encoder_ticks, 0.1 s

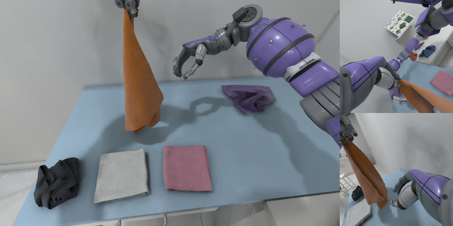R joints 103 33 -54 63 116 -81 -3, 580 -86 1033, -51 52 -68, 72 70 0, 19, tips 15 31 124, 21 64 125, 4 66 125, -12 66 122. L joints 126 27 -56 66 127 -91 -60, 528 37 1212, 8 -35 -93, 35 88 -31, 0, tips 14 -43 125, 23 -54 127, 3 -45 123, -13 -47 122. Torso joints 390. Base. Head -6 46. Camera 180 -8 1270, 69 -7 -72, -10 -100 0
3218,2428,1429,2760,3370,1130,2010,19,15,31,124,21,64,125,4,66,125,-12,66,122,3480,2358,1410,2802,3493,1008,1367,0,14,-43,125,23,-54,127,3,-45,123,-13,-47,122,390,0,0,2048,1984,2570

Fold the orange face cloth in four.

3229,2372,1428,2680,3386,1076,1961,21,15,29,125,21,65,126,4,65,125,-12,66,122,3480,2358,1410,2802,3493,1008,1367,0,19,-77,108,18,-29,116,5,-41,120,-13,-47,122,390,0,0,2048,1983,2570
